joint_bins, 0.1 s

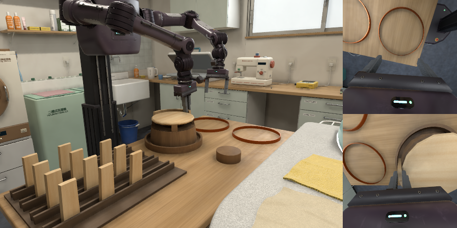R joints 81 6 -106 79 -66 -4 -11, 449 56 136, 0 11 -99, -10 -99 -11, 11. L joints 101 68 -126 96 -57 11 -150, 450 358 171, 1 -21 -98, -100 -4 0, 100. Torso joints 865. Base. Camera 1020 -853 401, -57 78 -26, 81 58 -3

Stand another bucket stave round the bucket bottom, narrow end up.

128 128 128 128 128 128 128 61 128 128 128 128 128 128 128 233 128 128 128 128
